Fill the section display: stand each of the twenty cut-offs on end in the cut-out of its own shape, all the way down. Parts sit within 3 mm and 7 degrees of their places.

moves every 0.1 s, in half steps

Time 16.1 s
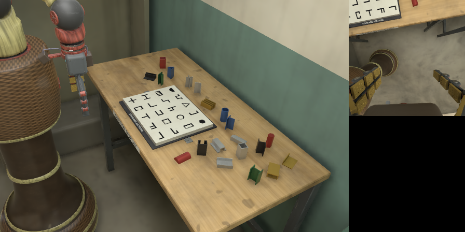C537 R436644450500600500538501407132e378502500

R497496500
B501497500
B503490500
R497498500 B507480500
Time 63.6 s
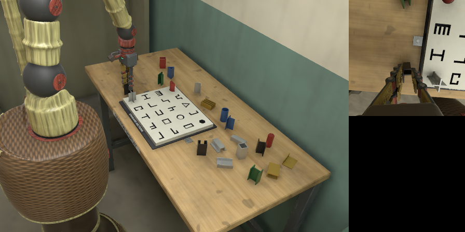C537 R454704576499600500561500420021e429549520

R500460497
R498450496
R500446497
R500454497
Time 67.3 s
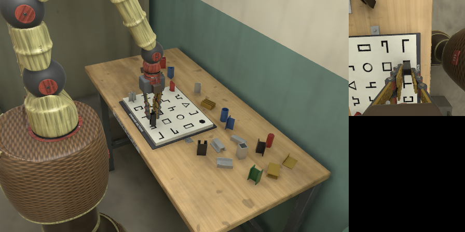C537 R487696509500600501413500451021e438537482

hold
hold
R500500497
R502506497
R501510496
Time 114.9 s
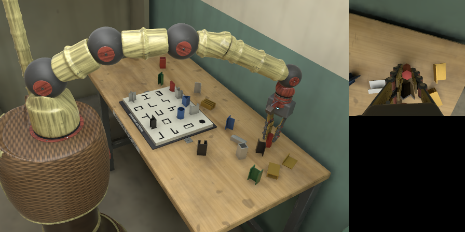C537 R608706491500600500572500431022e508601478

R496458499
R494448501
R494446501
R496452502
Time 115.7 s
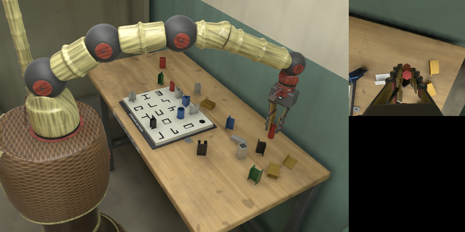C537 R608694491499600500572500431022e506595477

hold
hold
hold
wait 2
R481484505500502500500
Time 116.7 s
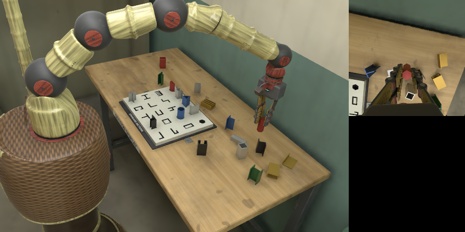C537 R594689497501600500568500426022e498580479

R383480550500514503500
R383488550500514503500
R385494551500514503500
R383498550500514503500
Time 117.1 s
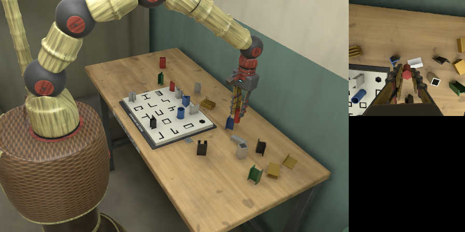C537 R571687507501600500560500420022e484564484

R383500550500514503500
R383504547500514503500
R387510545502514501500
R400516538502512501500
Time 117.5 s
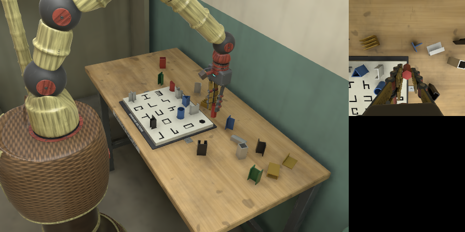C537 R548689517500600500552500415022e471555487

R421520532502510501500
R455528518
R483532505
R497524498
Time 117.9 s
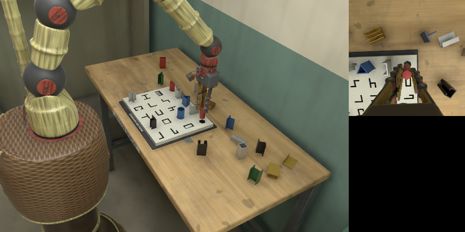C537 R540695521499600500549500413022e467554490

R500512497
R497502498
Re505516504
hold
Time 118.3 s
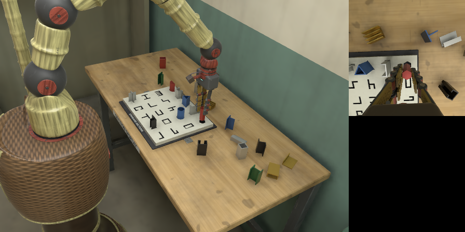C537 R540696520499600500549500413022e468555490

R500496497
hold
hold
hold
R501496496
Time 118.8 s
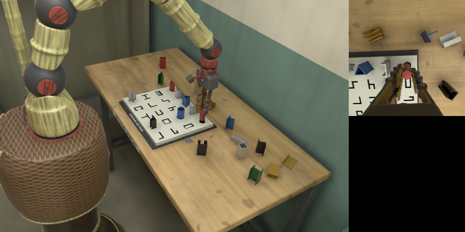C537 R540696520500600500549500413022e468555490

R504496495
hold
hold
hold
R498500499
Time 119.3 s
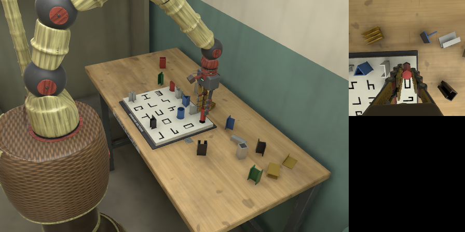C537 R541696520500600500549500413022e468556490

R498506499499500502500
R498512499
R500514497
R498516496
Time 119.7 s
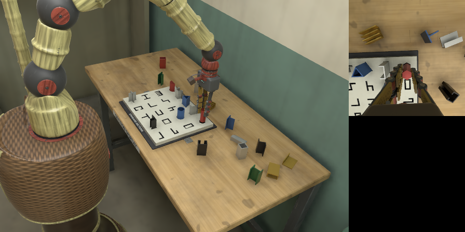C537 R541699520499600499549500413022e470557491

R498518496
R497520498
R498520499
R498510499
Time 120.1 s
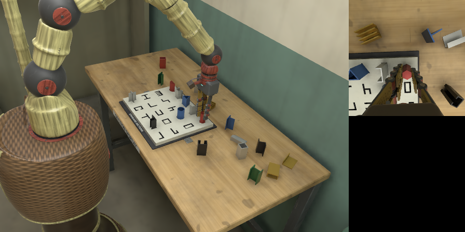C537 R541703520499600500549500413022e471559491

hold
hold
R500500497
R500502497
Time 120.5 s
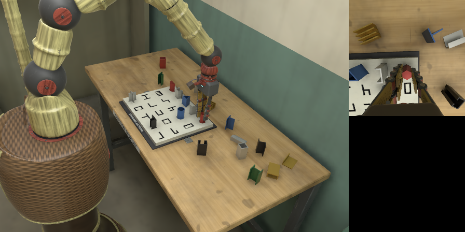C537 R541704520499600500549500413022e471560492

hold
hold
R498502499500500500510
hold
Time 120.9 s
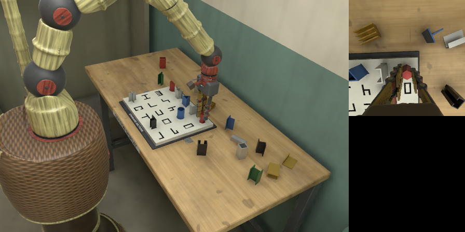C537 R541704520499600499549500413022e472560492

hold
hold
hold
R498494496
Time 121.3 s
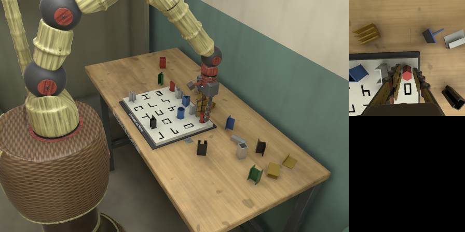C537 R541704520499600499549500413032e472560492

R498482496
R500460497
R510432487501502498500
R525410466500504500500
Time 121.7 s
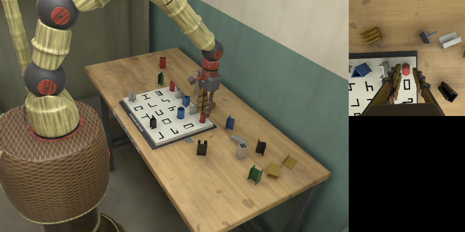C537 R542696519499600500549500413032e469557490

R547412438500508500514
R570434412500512500500
R581464396500514500500
R586482389500514500500
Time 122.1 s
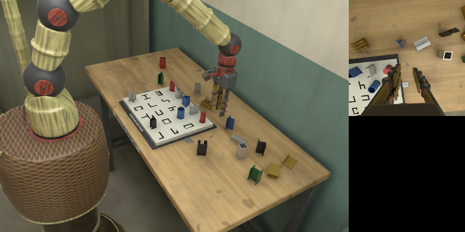C537 R556684502499600500542501409034e471553482

R583496387500514500500
R580504387500516500500
R572516394498516499500
R561530408498512499500
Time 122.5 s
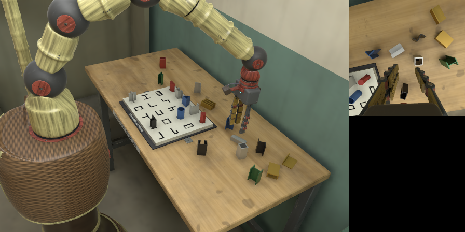C537 R572686481499600501532501405046e481560472

R542540434497508498500
R522540463
R506530487
R498514499500500497500
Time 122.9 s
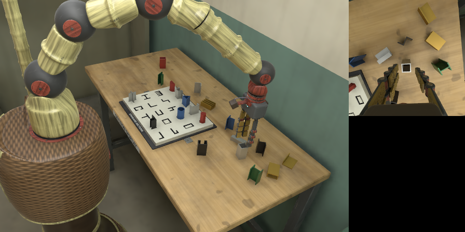C537 R577694473499600500530500405046e487567468

hold
hold
hold
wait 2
R496496502
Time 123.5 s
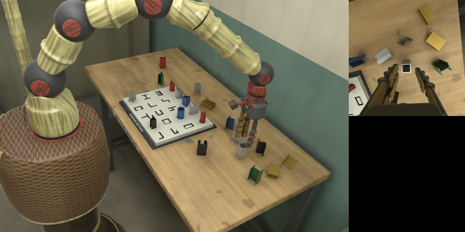C537 R577694473500600500530500404046e487567468

R495496503
hold
R496496505
hold
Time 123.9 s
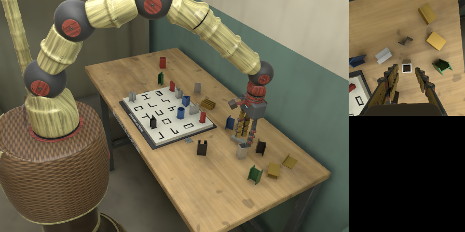C537 R577694474500600500530500404046e487567468

hold
R497514500
R497532500500498500500
R497546500
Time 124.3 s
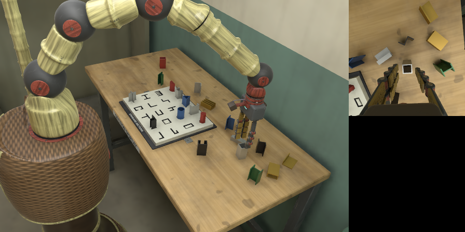C537 R576697474500600500530500405046e488569468

R500542500500498500462
R497534500500500500500
R497522500
hold
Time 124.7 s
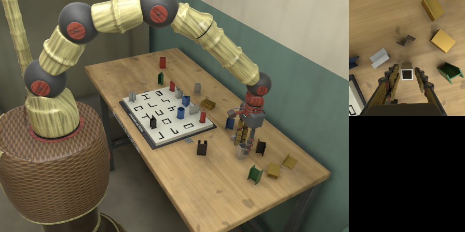C537 R577705474499600500531501405040e491573468

R494500501
hold
R496498502500500500490
R499496502500500500490
